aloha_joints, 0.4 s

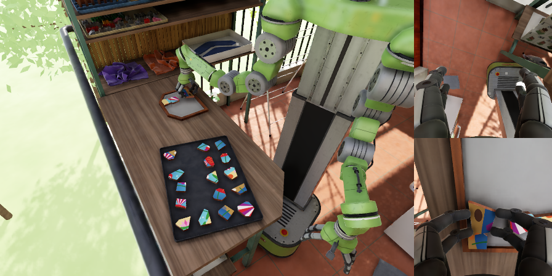R joints 89 11 41 54 131 134 57, 94 -685 36, 1 1 -100, 97 -26 0, 39, tips 18 -27 131, 18 28 131, -18 20 131, -18 -26 131. L joints 16 -32 64 78 56 -143 129, 396 289 40, 0 0 -100, 0 -100 0, 126, tips 18 74 147, 18 -74 147, -18 -74 147, -18 74 147. Torso joints 679. Base. Camera 875 202 872, -51 -48 -72, -68 73 -1
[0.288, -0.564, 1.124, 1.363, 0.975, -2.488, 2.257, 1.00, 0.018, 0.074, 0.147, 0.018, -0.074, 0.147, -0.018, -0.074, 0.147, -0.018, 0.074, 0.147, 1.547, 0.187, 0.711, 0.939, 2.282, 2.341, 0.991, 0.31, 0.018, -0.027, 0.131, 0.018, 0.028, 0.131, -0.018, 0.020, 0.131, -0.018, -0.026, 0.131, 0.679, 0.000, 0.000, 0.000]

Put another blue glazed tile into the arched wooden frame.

[0.288, -0.563, 1.123, 1.363, 0.974, -2.487, 2.256, 1.00, 0.018, 0.074, 0.147, 0.018, -0.074, 0.147, -0.018, -0.074, 0.147, -0.018, 0.074, 0.147, 1.580, 0.252, 0.642, 0.917, 2.317, 2.278, 1.068, 0.19, 0.019, -0.017, 0.126, 0.018, 0.014, 0.125, -0.018, 0.006, 0.124, -0.018, -0.012, 0.125, 0.679, 0.000, 0.000, 0.000]
